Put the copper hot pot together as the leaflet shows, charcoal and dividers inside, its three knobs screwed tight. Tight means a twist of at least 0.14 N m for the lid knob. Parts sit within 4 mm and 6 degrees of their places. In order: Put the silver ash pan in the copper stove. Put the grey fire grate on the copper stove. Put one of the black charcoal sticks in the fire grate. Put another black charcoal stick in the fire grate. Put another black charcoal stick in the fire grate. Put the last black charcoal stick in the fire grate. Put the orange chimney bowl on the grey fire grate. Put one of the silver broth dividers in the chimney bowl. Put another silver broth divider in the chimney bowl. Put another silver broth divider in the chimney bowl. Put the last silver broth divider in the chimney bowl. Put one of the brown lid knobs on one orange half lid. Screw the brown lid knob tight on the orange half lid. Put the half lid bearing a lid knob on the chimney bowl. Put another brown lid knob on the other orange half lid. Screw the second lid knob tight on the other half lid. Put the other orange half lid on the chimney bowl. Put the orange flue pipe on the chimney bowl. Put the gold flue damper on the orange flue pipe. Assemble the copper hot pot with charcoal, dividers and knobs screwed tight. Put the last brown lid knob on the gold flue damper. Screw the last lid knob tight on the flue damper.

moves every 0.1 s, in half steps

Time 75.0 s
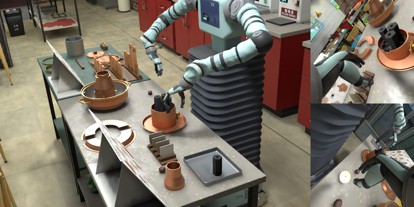C526 R490696753500600500537500407027t513520604i518559606m504559605e505643841 L509690628499600500599501488046t513490605i518432605m504431605e597615610

L545510412498440501500
L546510411497438499500
L546512411499438498500
L545512412500438500500
L546512411497438499500
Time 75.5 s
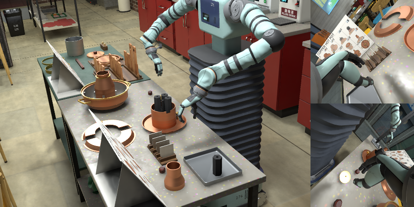C526 R490696753500600500537500407027t513520604i518559606m504559605e505643840 L521694603499600500589501545046t513490605i518432605m504431605e608616611

L546512411497438499500
L545512412499438498500
L546512411499438498500
L546510411497438499500
L548512413499438498500
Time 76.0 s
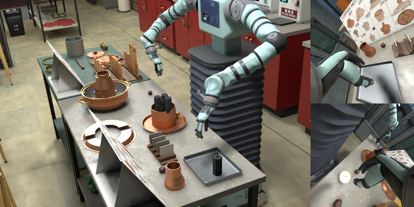C526 R490696753500600500537500407027t513520604i518559606m504559605e505643840 L534697578500600500549501587046t513490605i518432605m504431605e611619613

L544512415500440500500
L541510422499444498500e474520501
L534506439499456498500
L524504460499470498500
L511502481499484498500
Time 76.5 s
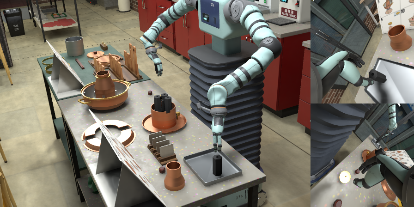C526 R490696752500600500537500407027t513520604i518559606m504559605e505643840 L544700558500600500506500600046t513490605i518432605m504431605e605624613

hold
hold
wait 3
L499496503
hold
hold
